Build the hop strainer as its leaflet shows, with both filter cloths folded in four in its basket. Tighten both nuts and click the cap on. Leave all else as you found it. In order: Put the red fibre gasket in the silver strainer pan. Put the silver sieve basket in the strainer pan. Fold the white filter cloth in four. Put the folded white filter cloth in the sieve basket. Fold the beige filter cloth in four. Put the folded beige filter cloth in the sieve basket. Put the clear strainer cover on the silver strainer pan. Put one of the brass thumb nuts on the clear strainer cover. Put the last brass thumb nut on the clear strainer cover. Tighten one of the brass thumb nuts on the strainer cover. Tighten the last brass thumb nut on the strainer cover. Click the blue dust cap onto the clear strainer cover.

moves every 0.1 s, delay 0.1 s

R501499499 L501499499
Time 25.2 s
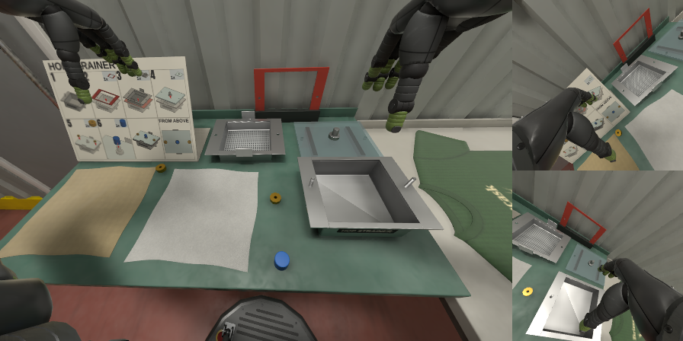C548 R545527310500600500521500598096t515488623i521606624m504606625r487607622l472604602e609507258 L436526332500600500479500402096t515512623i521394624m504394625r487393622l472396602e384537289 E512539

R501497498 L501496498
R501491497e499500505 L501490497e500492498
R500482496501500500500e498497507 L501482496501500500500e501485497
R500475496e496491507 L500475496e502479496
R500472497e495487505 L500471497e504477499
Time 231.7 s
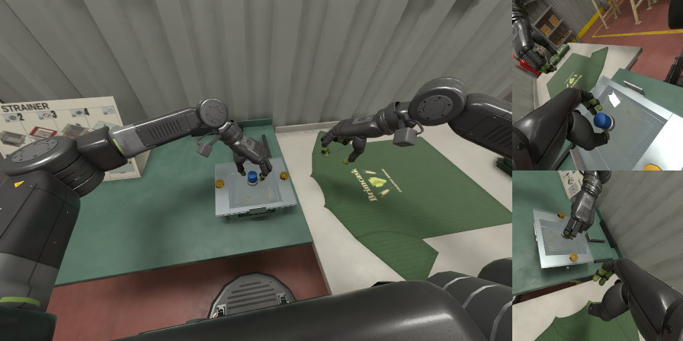C551 R559586337500600500421500561041t515519624i524575625m506575625r490540566l478540560e633545269 L499605335500600500402500521042t515482625i524425625m506425625r490459563l479462557e411558301 E491549

L499494499r500500502
L499486499l500500501
L497475499500499500500
L494467497r500500501
L482463494500496500500l500499501e482479492
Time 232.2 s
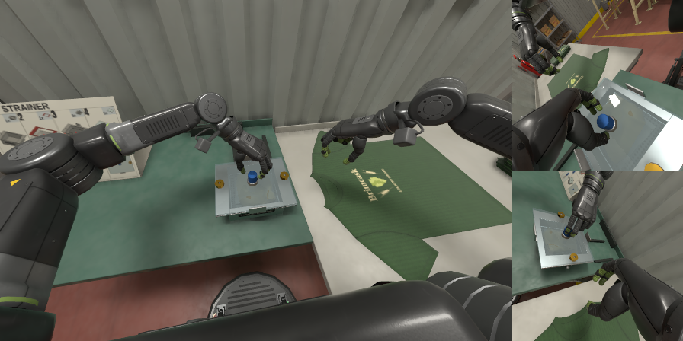C551 R559586336500600500421500561041t515519624i524575625m506575625r490540566l478540560e633545268 L498601335500600500402500521042t515482624i524425625m506425625r490459565l479462559e411556301 E491549

L464463489500491500500e467478483
L446470484500484500500e449482469
L434483480500479500500e440490456
L428494478500476500500e439496446
L428499477500476500500e444498439
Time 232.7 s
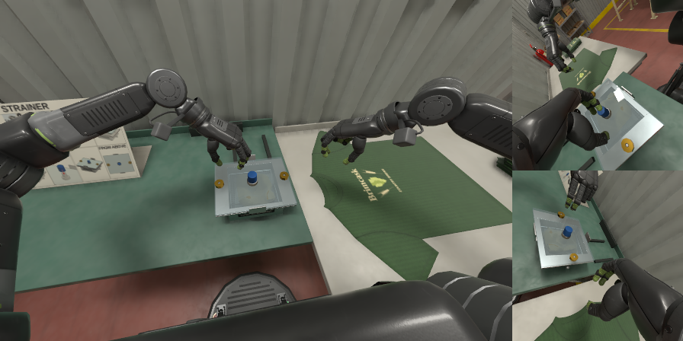C551 R559586336500600500421500561041t515519624i524575625m506575625r490540566l478540560e633545268 L480586330500600500400500502042t515482624i524425625m506425625r490459566l478461560e392548289 E491549

L431500478500476500500
L434499480500477500500
L444499483499482500500
L458497487499488500500
L475497493499494500500
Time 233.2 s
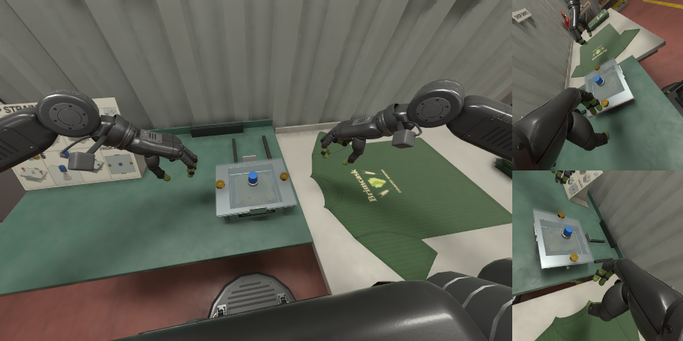C550 R560587337500600500421500561041t515519624i524575625m506575625r490540566l478540560e634545269 L447587321500600501407501464042t515482624i524425625m506425625r490459566l478461560e370549260 E491549

L489498497
hold
hold
hold
hold
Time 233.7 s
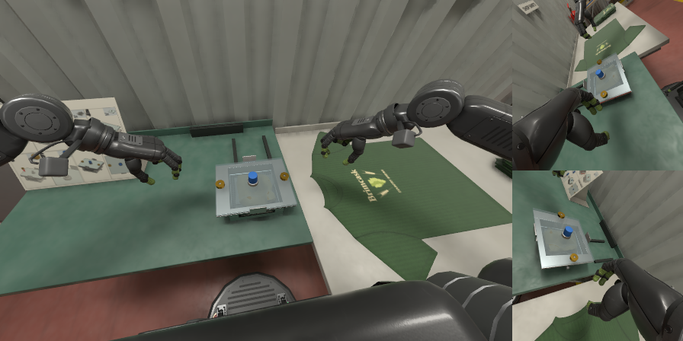C550 R560587337500600500421500561041t515519624i524575625m506575625r490540566l478540560e634545269 L441586318500600500409500459042t515482624i524425625m506425625r490459566l478461560e368549253 E491549

hold
hold
hold
hold
hold
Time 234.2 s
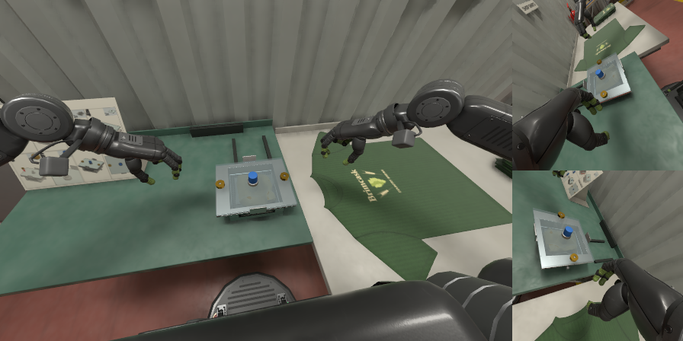C550 R560587337500600500421500561041t515519624i524575625m506575625r490540566l478540560e634545269 L441586318500600500409500459042t515482624i524425625m506425625r490459566l478461560e368549254 E491549

hold
hold
hold
hold
hold
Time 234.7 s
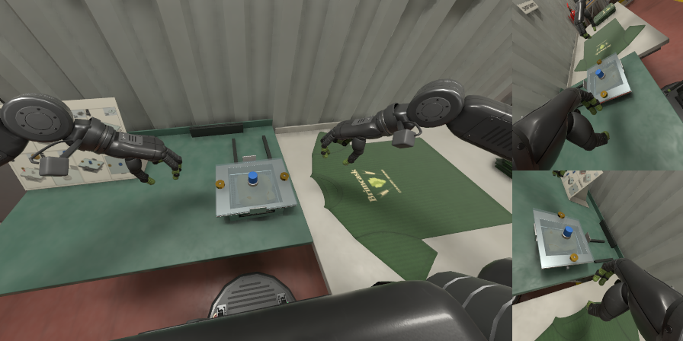C550 R560587337500600500421500561041t515519624i524575625m506575625r490540566l478540560e634545269 L441586318500600500409500459042t515482624i524425625m506425625r490459566l478461560e368549253 E491549

done
